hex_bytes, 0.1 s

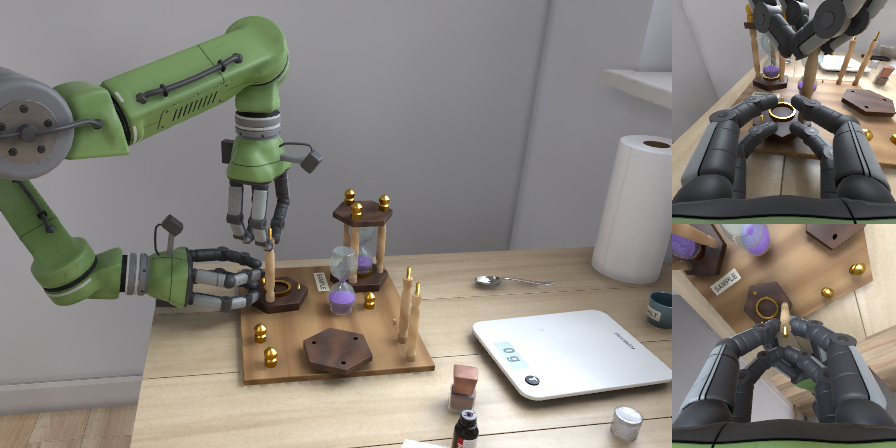R -94 379 799, 0 100 0, -33 0 -95, 7, tips 18 -9 146, 18 14 146, -18 5 145, -18 -6 145. L -109 458 811, 95 16 26, 27 -1 -96, 13, tips 18 15 146, 18 -15 146, -18 -15 147, -18 15 146. Base. Camera 506, 1 41 91, 100 -4 0

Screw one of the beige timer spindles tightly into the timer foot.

8097C68027FC800A95FFF800800800800800800800800800800800800800800800800800800E39800800800800800800800800800800800800800800800
